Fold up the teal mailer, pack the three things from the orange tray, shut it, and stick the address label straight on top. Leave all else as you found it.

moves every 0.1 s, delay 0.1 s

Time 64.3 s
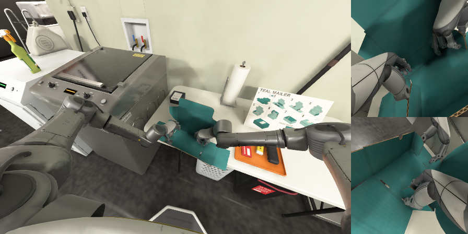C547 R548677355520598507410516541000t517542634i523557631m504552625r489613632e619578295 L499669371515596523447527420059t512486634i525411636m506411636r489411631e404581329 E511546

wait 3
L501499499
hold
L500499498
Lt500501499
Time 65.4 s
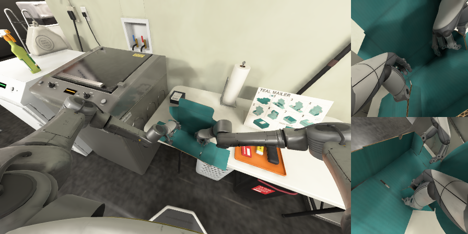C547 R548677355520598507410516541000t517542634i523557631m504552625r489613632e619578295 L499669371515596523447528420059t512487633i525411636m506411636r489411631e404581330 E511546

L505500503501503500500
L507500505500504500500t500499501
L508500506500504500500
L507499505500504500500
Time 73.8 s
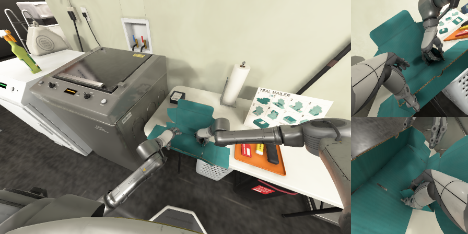C547 R548677356525597504411521541000t517542634i523557631m503552625r489613632e617577298 L499661352529590533449544426104t509511633i525388635m507387635r489386632e415646252 E511546

L498487506
L489483498t500499500
L480482491502499498500
L473487488504498496500
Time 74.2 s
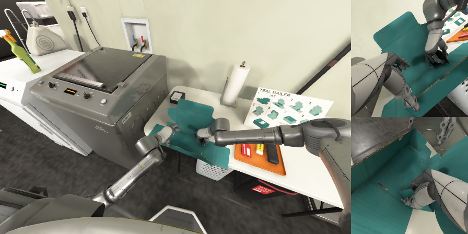C547 R548677355525597504411521541000t517542634i523557631m503552625r489613632e617577298 L495655352530589534449545426104t509510633i525388635m507387635r489386632e411645253 E511546

L467503487507496493500
L464518488511494490500
L463527489513493489500
L463530489513492488500
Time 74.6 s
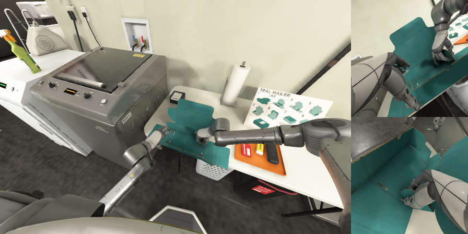C547 R548677356525597504411521541000t517542634i523557631m503552625r489613632e617577298 L481660348537579548461561430104t509510633i525388635m507387635r489386632e408644232 E511546

L464531489513492488500
L463531488513492488500
L463531489513492488500
L464533491513492489500
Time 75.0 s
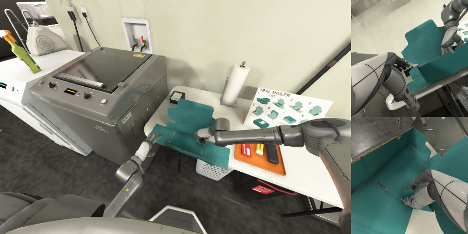C547 R548677356525597504411521541000t517542634i523557631m503552625r489613632e617577298 L466671344544562565480578440104t509510633i525388635m507387635r489386632e414643217 E511546

L470538496511494491500
L477543501507495494500
L486544507503497497500
L492543510501499499500
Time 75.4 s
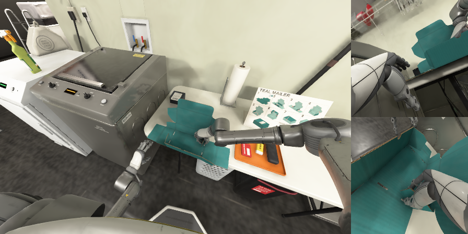C547 R548677356525597504411521541000t517542634i523557631m503552625r489613632e617577298 L456687345544549575492585449104t509510633i525388635m507387635r489386632e418645221 E511546

L496540512
L498533514
L502519517
L506506519
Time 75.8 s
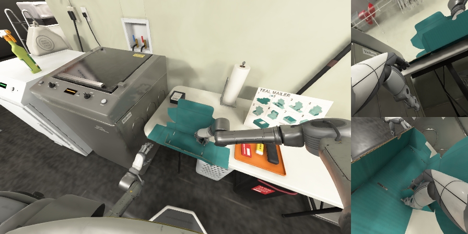C547 R548677356525597504411521541000t517542634i523557631m503552625r489613632e617577298 L455701351545548575493586449104t509510633i525388635m507387635r489386632e420647234 E511546

L508500518
L506498514
hold
L501499501
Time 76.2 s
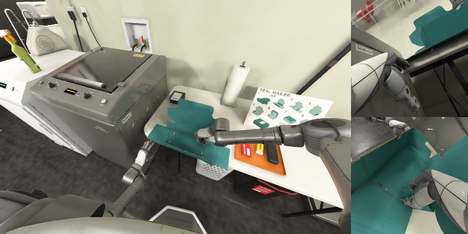C547 R548677356525597504411521541000t517542634i523557631m503552625r489613632e617577298 L458701357545549575492586449104t509510633i525388635m507387635r489386632e422648239 E511546

hold
hold
R500502499 L500491502499501500500
R500502499499499499500 L499483504
R500503499 L498474505498503501500
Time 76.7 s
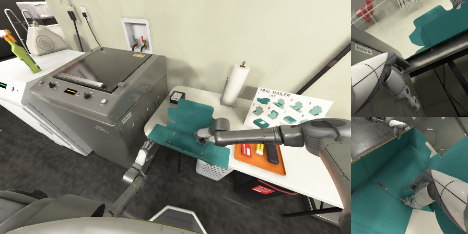C547 R548677356525597504411521541000t517542634i523557631m503552625r489613632e617576298 L458699357545550574492585448104t509510633i525388635m506388636r489386632e421648238 E511546

R500504499499500499500r500501499 L497469505497505502500
Rr501501499 L498465504496506503500m500495499
R500506498499500498500r502502499 L500463502495507503500m500492499
Rr503502500 L502464499495507504500m500494499
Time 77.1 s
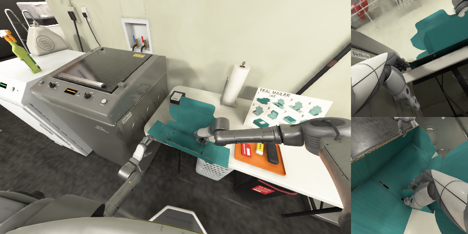C547 R548676357525597505411521541000t517542634i523556631m503552625r488613631e617576299 L457688359547554569487582445104t509510633i525389635m506391636r489387632e414646236 E511546

Rr503501501 L504465497496507504500i501497499
Rr503499502 L507465496496508505500m501495499
L510466495496509507500i503494498
L513466495496510508500i504491497m501500500
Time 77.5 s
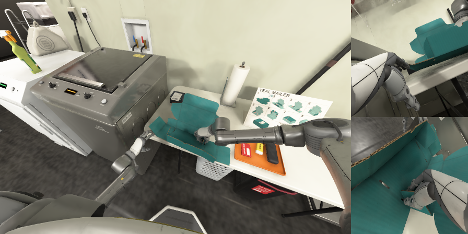C546 R548675357524597507411519542000t517540634i523555630m504551625r491612631e618577298 L459673358550564558474575439104t509510633i521395636m507384635r489387632e397639236 E511546

L515466495496511509500i505489497m500503500
R500510498r496502500 L517469494496511511500i505491497
Rr494503499 L518473493496511514500i501499500
Rr492505498 L519476494496511515500i499502501
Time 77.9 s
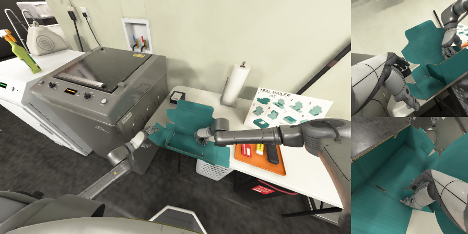C547 R548677356525597505411521541000t517541634i523556631m504551625r491612632e617577299 L465661355547575547455566440104t509510633i526384633m507387635r489387632e382629246 E511546

Rr491504497 L518480496497511515500i499503501
Rr494503498 L516484497497510514500i499503501
Rr498502499 L513488498498508513500
Rr504501501 L507492499499505508500
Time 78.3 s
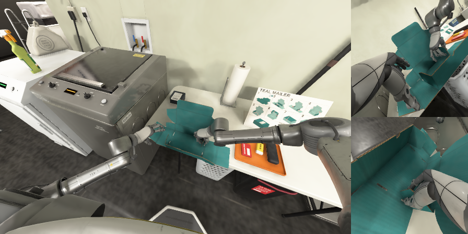C547 R548677356526596504411523541000t517541634i523556631m504552624r483615630e616577299 L472654353536585537435552445104t509510633i525387634m507387635r489386632e372616264 E511546

hold
hold
L501500499
hold
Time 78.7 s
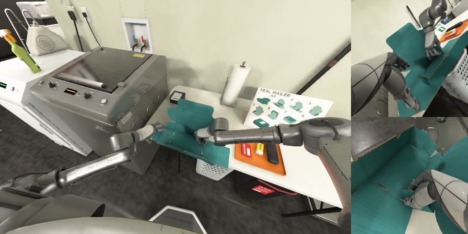C547 R548677356527596504412522541000t517541634i523556631m504552625r486616631e616577299 L473653353533587536431548446104t509510633i525388635m507387635r489386632e371614267 E511546

hold
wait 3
L501499506496497502500t501494501i500506501m500505501r500504500
L501498514492494503500t502490501i500510501m500508501r500507500
L502497521489491504500t502488500i500511500m500511500r500510500
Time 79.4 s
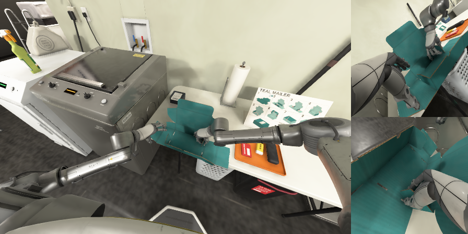C547 R548677356527596504412522541000t517541634i523556631m504552625r486616631e616577299 L473653355530590532432544441095t510504634i525394636m507391636r489391632e372613271 E511546

L501496524487489505500t502489500i500510500m500511500r500510500
L501496525487488506500t502490500i500510500m500511500r500510500
L500496525487488506500t501494500i500510500m500510500r500510500
L500496525487488506500t501495500i500504500m500505500r500510500
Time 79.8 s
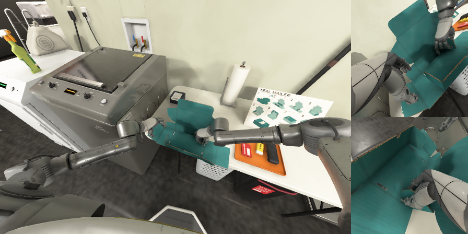C547 R548677356526596504412522541000t517541634i523556631m504552625r486616631e616577299 L472652365519596519441527424068t512491634i525408636m507406635r489404632e376610285 E511546

L500496524486489506500t501496500i500504500m500505500r500505500
L501497525486489506500t500496500m500501500r500504500
L502498527487489506500t501486499i500509499m500505499
L503504530488489505500t500499500i500501500m500502500
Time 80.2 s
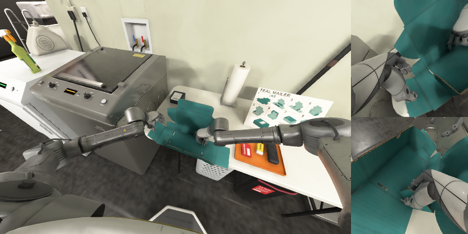C547 R548677356526596504412522541000t517541634i523556631m504552625r486616631e616577299 L472652375510600501453505412056t513484634i525414635m507410635r489411632e383606300 E511546

L505510534489491504500i500498500
L508517535492495503500
L511522533496498501500
L513523523497500498500
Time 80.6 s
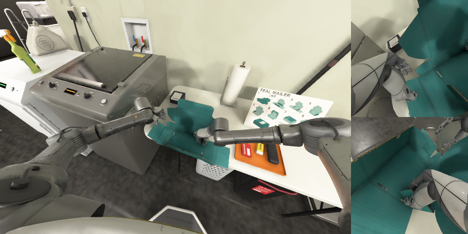C547 R548677356526596504412522541000t517541634i523556631m504552625r486615631e616577298 L475659389506599488461492408058t513486634i525412635m507411635r489411632e395605311 E511546

L514519512498500496500
L517514498498500492500e510508500
L517511487497500489500
L509507478499499491500
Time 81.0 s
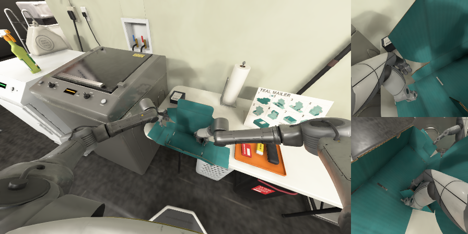C547 R547677356526596504412522541000t517541634i523556631m504552625r486616631e616577298 L482666390516597483460491409058t513486634i525412635m507411635r489411632e400608312 E511546

L500504473502499495500
L497502470505499498500
L500502469506499499500
L507502470506501499500
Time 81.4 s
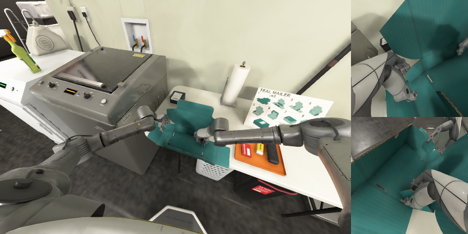C547 R548677356526596505411522541000t517541634i523556631m504552625r488615631e617577298 L482667379521597489461498408059t513486634i525410635m507411635r489411632e394614302 E511546

Rr501497501 L513501472506502500500i500502500
Rr501495502 L520501475507504502500
Rr502493502 L524502479510505503500i501502500
Rr502491503 L526503485513505504500
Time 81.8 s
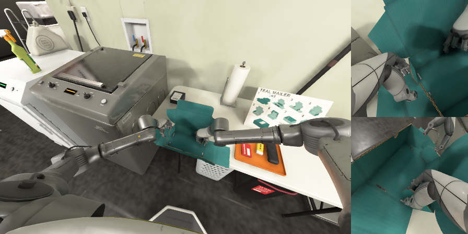C547 R548677356526596505411522541000t517541634i523556631m504552625r488615631e617577298 L487667370520598497458506409059t513486634i524411635m507411635r489411632e395619296 E511546

Rr502491502 L528503491515505505500
Rr501491502 L527502498514505504500
L525503504512505502500
L520502508510504501500i501499500
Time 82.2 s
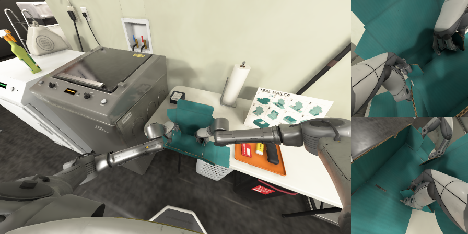C547 R548677356526596505411522541000t517541634i523556631m504552625r490608633e616577299 L498669369515597517451522416057t513487634i525413635m506412635r489411632e404629292 E511546

L515501508507503500500i500499500
L508500505504502500500
L504500501
Rr499507498 Lt500500501
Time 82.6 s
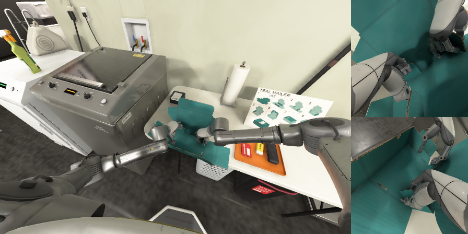C547 R548677356526596505412522541000t517541634i523556631m504551625r489607633e616577299 L502669371515596523448527419057t513487634i525412635m506413635r489411632e408630292 E511546

Rr499513496 Li500499500m500497500
Rr498514496
Rr499514495 Lm500497500
Rr500507498
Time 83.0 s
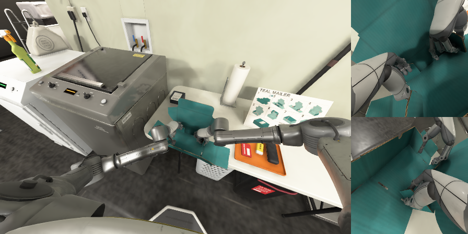C547 R548677356527596504412523541000t517541634i523556631m504552625r488621629e616577299 L503669371515596523448527419058t512487635i525412635m506412635r489411632e408630292 E511546

Rr501498501 Lt500501499i500499500m500496500r500499500
Rr501491503 L496498497498497500500t499505499i500495500m500493500r500495500
Rr501485505 L491497493495492499500t499509499i500492500m500488500r500492500e499501498
Rr501485504 L488497490492487499500t498510500i500490500m500485500r500490500
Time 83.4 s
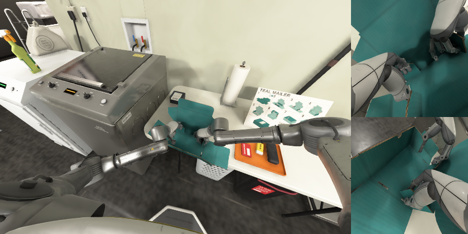C547 R548677356526596504412522541000t517541634i523556631m504551625r488618630e616577299 L501669370514597520453525416068t512491634i525407635m507405635r489406632e407631291 E511546

Rr501485503 L488497491491485498500t498512500i500490500m500484499r500490500
Rr501485503 L489494493491484498500t498514499i500490500m500483498r500489500
Rr501490502 L490489494492485498500t498516498i499491501m500492500r500489500
Rr501498501 L493478496495489499500t498515496i499491500r500491500
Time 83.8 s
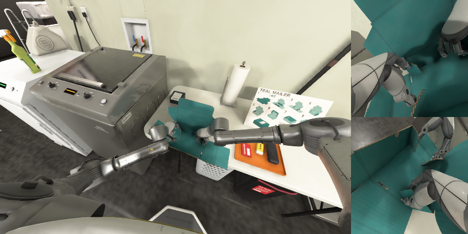C547 R548677356526596505411522541000t517541634i523556631m504551625r489606633e616577299 L497667367514598512470516406097t510504634i525395636m507387634r489394632e408633288 E511546

L497466498t499511496i499494499
L493466496503499500500i500493497m500501500
L485478492508501498500t500501499i501497499m500501500e479496490
L474495486513502496500t501495502i501499499
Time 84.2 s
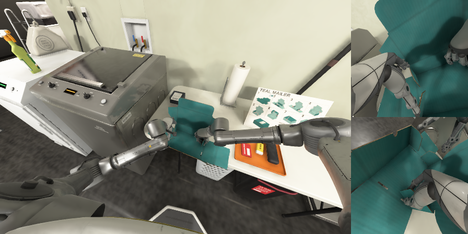C547 R547677356526596505411522541000t517541634i523556631m504552625r489605633e616577298 L492655365516597516477519405104t508518629i524388635m507387635r489387632e405632287 E511546

L467506483516503494500t501493503
L464513481518504493500t501494503
L464514480519504493500i500497499
L465515480519504494500
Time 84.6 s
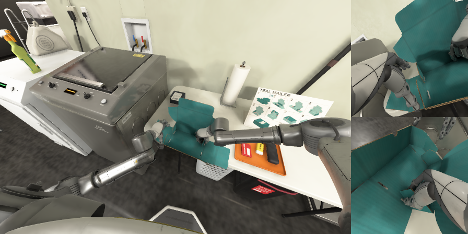C547 R548677356526596505412522541000t517541634i523556631m504552625r489605633e617577299 L479657359525589538475544413104t509510633i525391636m507387635r489387632e392634263 E511546

L465516481519504494500
L465516481519504493500
L464517480519504493500
L464519480519503494500
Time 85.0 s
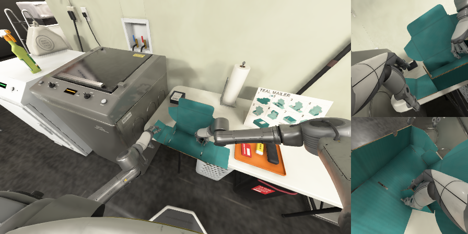C547 R548677356526596505412522541000t517541634i523556631m504552625r489605633e617577299 L465662353536573558476567430104t509510633i525390636m507387635r489387632e401640230 E511546

L464522481518503494500
L467529486515502495500
L472537495512501496500
L480543504507501497500
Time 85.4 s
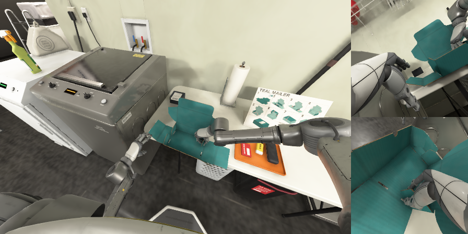C546 R548677357526596505411522541000t517541634i523556631m504552625r489606633e616577299 L453671348542558570478581446104t509510633i525390636m507387635r489387632e421645218 E511546

L487545509
L494539513
L499529515
L503517518
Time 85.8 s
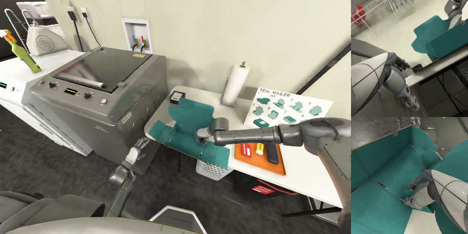C547 R548677356526596505412522541000t517541634i523556631m504551625r489605633e616577299 L449689353544553572479584450104t509510633i525390636m507387635r489387632e429649230 E511546

L507507520
L508501520
L507500516
L504500510
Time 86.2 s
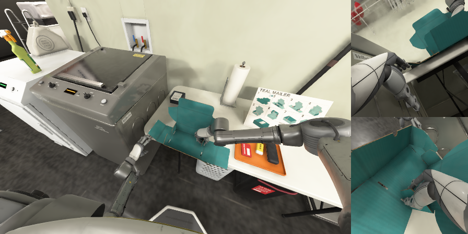C547 R548677356526596505412522541000t517541634i523556631m504551625r489605633e616577299 L452691361544554572479584450104t509510633i525390636m507387635r489387632e430650238 E511546

L502499504
hold
hold
hold
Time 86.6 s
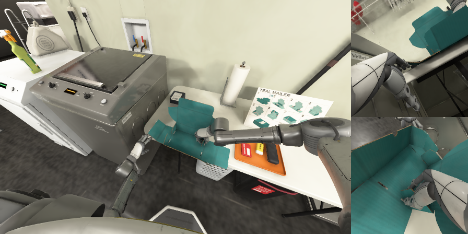C547 R548677356526596505412522541000t517541634i523556631m504552625r489605633e616577299 L452691362543554572479584449104t509510633i525390636m507387635r489387632e430650239 E511546

hold
hold
L499500499
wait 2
L500499500
hold
L501498501501500499500
L504493502502500497500
L507487503502501495500
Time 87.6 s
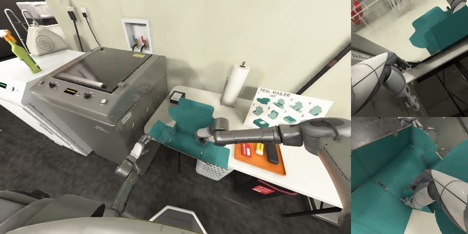C547 R548677356526596505412522541000t517541634i523556631m504552625r489605633e616577299 L452690363544553572480584450104t509510633i525390636m507387635r489387632e431650239 E511546

L510481503501502495500
L512478501498503496500
L513476499496504499500e492498493
L514476496495504501500i501496499
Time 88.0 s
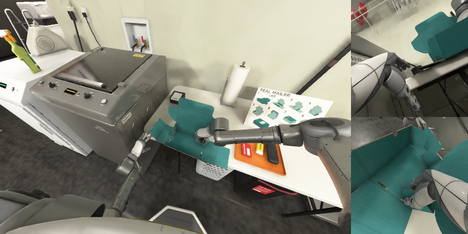C547 R548677356526596505412522541000t517541634i523556631m504551625r489605633e616577299 L456684364549551571484585450104t509510633i524390636m507387635r489387632e430650238 E511546

L514476495494504502500
L515477494495504502500i501496498
L515478493496504503500i501497499
L517478493496504504500
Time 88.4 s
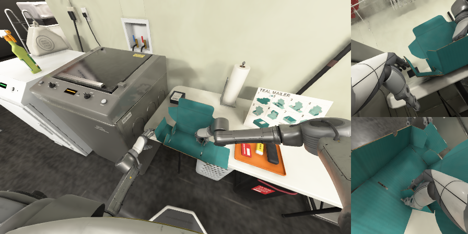C547 R548677356526596505412522541000t517541634i523556631m504552625r489605633e616577299 L463674361551558563478580444104t509510633i524388635m507387635r489387632e421648234 E511546

L519480492496504505500
L520483492497503505500
L518486493499502505500
L514490494500501503500
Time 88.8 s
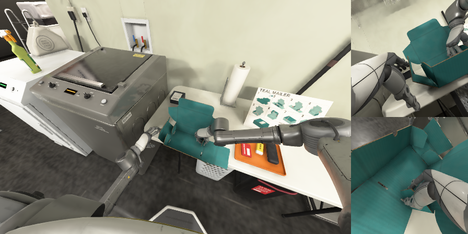C547 R548677356526596505412522541000t517541634i523556631m504552625r489605633e617577299 L470667358549565558470575440104t509510633i525386634m507387635r489387632e410645235 E511546

L507494496
L502498498500500501500i501500500
hold
Li502501500
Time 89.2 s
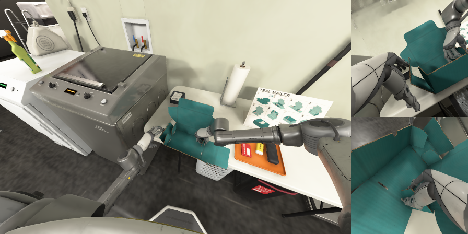C547 R548677356526596505412522541000t517541634i523556631m504552625r489605633e616577299 L473665357548567557469574440104t509510633i525386634m507387635r489387632e409644235 E511546

L501500500499500499500t501495501i501505501m500503500r500502500
L501499499497498498500t501493501i500508501m500506500r500506500
L502499498495495497500t501494500i500509501m500509500r500509500
L502499496492491496500t501496500i500507501m500506500r500509499
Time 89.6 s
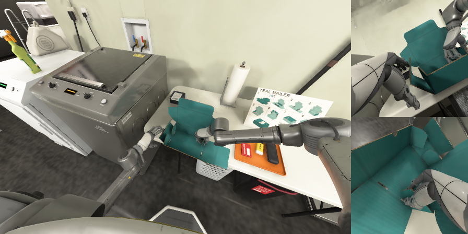C547 R548677356526596505412522541000t517541634i523556631m504552625r489605633e616577299 L473665357548567556471573438097t510504634i525391635m506392635r489392632e409644235 E511546

L503499496490489495500t501496500i500507501m500506500r500503500
L503499496489488495500t500495501m500502500r500502500
L504499496489488495500t500483501i500512501m500505500r500501500
L504498496489487494500t501472499i500518501m500508500
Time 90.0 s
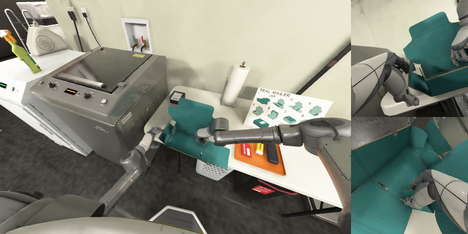C547 R548677356526596505411522541000t517541634i523556631m504552625r489605633e616577299 L474665356544572554487564424085t510499634i524396635m506398635r489398632e407643234 E511546

L505499495490487494500t501474498i500518501m500508500e504502502
L508499495491487493500t498513499i501497499m500497500e515506498
L511499495492486493500i501491499e527509494
L513499495492485493500i501489499
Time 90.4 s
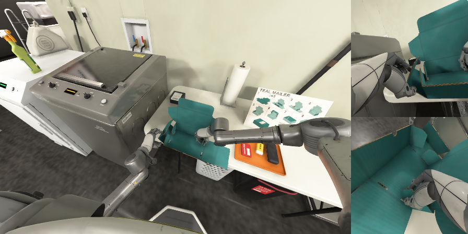C547 R548677356526596505411522541000t517541634i523556631m504552625r490605633e616577299 L475664354542575552506555416056t514478634i524407636m506405635r489399631e409644234 E511546

L514498498492488494500
L516496506492496498500i501498500
L517494513492504503500
L516494515494510507500i501502500
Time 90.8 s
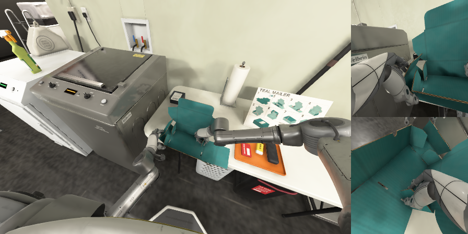C546 R548677357526596505411522541000t517541634i523556631m504552625r489606633e616577299 L481663355540578548522543412085t511499634i525395635m506399635r489399631e418647239 E511546

L514495513496514509500i501503500
L513495508500515510500i501504500
L511496503502514510500i501504501
L508497500503512509500
